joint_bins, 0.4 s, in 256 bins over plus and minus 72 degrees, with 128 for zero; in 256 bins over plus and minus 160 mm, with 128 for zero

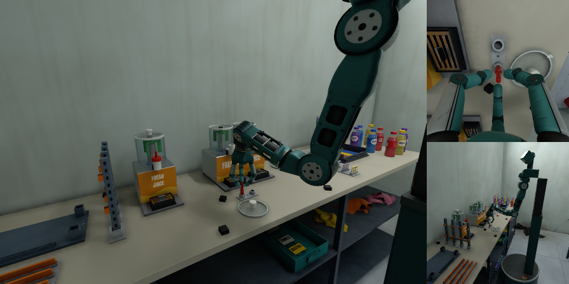R joints -18 6 108 -29 -86 -137, 449 65 78, 0 0 -100, -86 50 0, 26, tips 0 -21 152, 19 11 153, -19 11 152. Torso joints 715. Base. Camera -184 528 452, 86 -45 -24, -47 -88 -4

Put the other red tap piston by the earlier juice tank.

128 127 126 128 130 129 35 128 130 128 125 126 128 130 127 128 128 128 128 128
